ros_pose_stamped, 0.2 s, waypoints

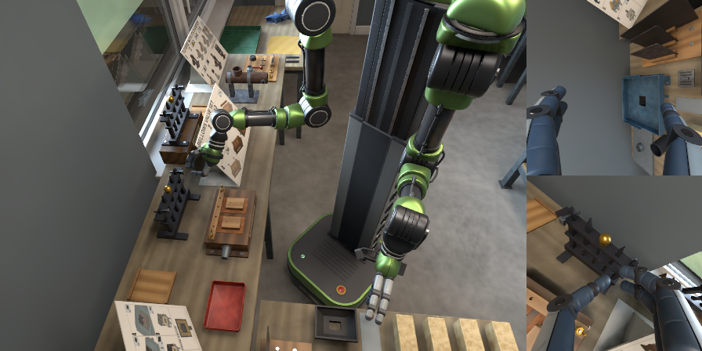R 485 -428 249, 57 -48 -67, -22 -87 45, 12, tips 0 -14 144, 12 15 145, -12 15 145. L 469 359 335, 78 28 -56, -50 -27 -83, 126, tips 0 75 145, 12 -74 147, -12 -74 147. Base. Camera 826 420 1214, -40 -50 -77, -73 68 -6
right_pose: {position: {x: 0.4851, y: -0.4276, z: 0.2495}, orientation: {x: 0.912, y: -0.029, z: 0.319, w: 0.254}}
right_gripper: {position: 0.0120}
right_thumb: {thumb_x: 0.0000, thumb_y: -0.0140, thumb_z: 0.1436}
right_index: {index_x: 0.0115, index_y: 0.0153, index_z: 0.1451}
right_middle: {middle_x: -0.0115, middle_y: 0.0149, middle_z: 0.1453}
left_pose: {position: {x: 0.4691, y: 0.3585, z: 0.3348}, orientation: {x: -0.743, y: 0.478, z: -0.286, w: 0.372}}
left_gripper: {position: 0.1261}
left_thumb: {thumb_x: 0.0000, thumb_y: 0.0752, thumb_z: 0.1454}
left_index: {index_x: 0.0115, index_y: -0.0740, index_z: 0.1466}
left_middle: {middle_x: -0.0115, middle_y: -0.0740, middle_z: 0.1466}
base: {forward: 0.0000, left: 0.0000, turn_left: 0.000}

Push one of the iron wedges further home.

right_pose: {position: {x: 0.4794, y: -0.4423, z: 0.2058}, orientation: {x: 0.864, y: -0.352, z: 0.303, w: 0.193}}
right_gripper: {position: 0.0180}
right_thumb: {thumb_x: 0.0000, thumb_y: -0.0181, thumb_z: 0.1457}
right_index: {index_x: 0.0115, index_y: 0.0175, index_z: 0.1463}
right_middle: {middle_x: -0.0115, middle_y: 0.0173, middle_z: 0.1465}
left_pose: {position: {x: 0.4697, y: 0.3579, z: 0.3348}, orientation: {x: -0.743, y: 0.478, z: -0.286, w: 0.372}}
left_index: {index_x: 0.0115, index_y: -0.0741, index_z: 0.1465}
left_middle: {middle_x: -0.0115, middle_y: -0.0741, middle_z: 0.1465}
